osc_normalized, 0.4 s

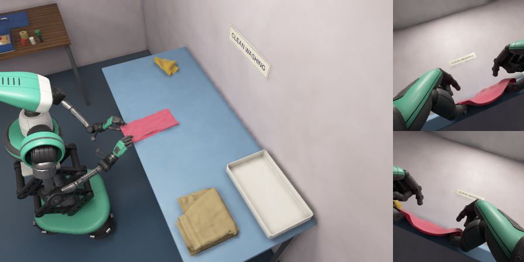R 494 -71 821, 86 41 -31, 34 0 94, 20, tips 16 22 124, 16 71 125, 6 43 73, -10 40 66, -21 39 59. L 487 51 823, 86 -40 -31, -34 0 -94, 19, tips 15 -23 124, 15 -71 125, 6 -44 73, -10 -40 66, -21 -39 59. Base. Camera 352 -1274 2320, 28 57 -77, 91 -42 2

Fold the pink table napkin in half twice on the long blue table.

[-0.016, 0.000, -0.029, 0.000, 0.000, 0.000, 1.00, 0.002, 0.041, -0.013, 0.003, -0.050, -0.011, 0.001, -0.003, -0.003, 0.000, 0.002, -0.004, -0.006, 0.000, -0.003, -0.017, 0.001, -0.035, 0.000, 0.000, 0.000, 0.71, 0.005, -0.045, 0.001, 0.005, 0.040, 0.002, 0.000, 0.000, 0.000, 0.000, 0.000, 0.000, 0.000, 0.000, 0.000, 0.000, 0.000, 0.000]
